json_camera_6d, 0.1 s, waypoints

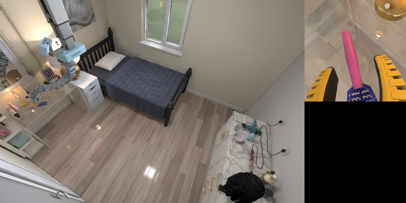R -1764 44 2124, -48 70 52, -51 -71 49, 64. Base. Camera 1792, 5 -64 -77
{"arm": {"position": [-1.764, 0.044, 2.124], "rotation": [-0.717, 0.030, -0.697, -0.505, -0.711, 0.489], "gripper": 0.064}, "base": [0.000, 0.000, 0.000]}

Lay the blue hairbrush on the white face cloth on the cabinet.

{"arm": {"position": [-1.758, 0.060, 2.143], "rotation": [-0.721, 0.024, -0.692, -0.498, -0.713, 0.493], "gripper": 0.042}, "base": [0.000, 0.000, 0.000]}
